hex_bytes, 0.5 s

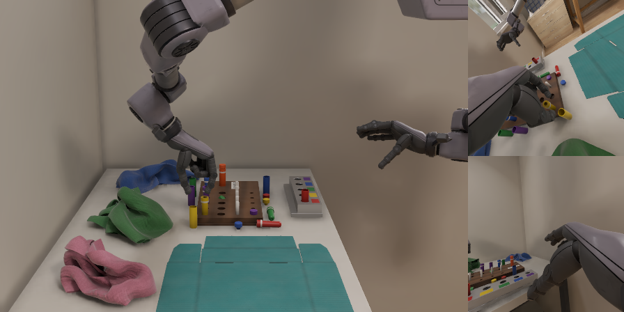R 360 401 1618, -89 44 -6, -36 -62 70, 96, tips 15 -12 123, 26 105 124, 5 106 125, -16 106 122, -40 102 103. L -82 441 1392, 1 100 0, -96 1 -26, 15, tips 15 -25 124, 22 -68 126, 5 -44 74, -11 -40 66, -27 -37 59. Base. Camera 533, 0 25 97, 100 0 0

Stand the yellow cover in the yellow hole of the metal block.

8008008008008008000008008008008008008008008008008008008008008008008068858617FB7F3817D60800800800800800800800800800800800800800800800800800800
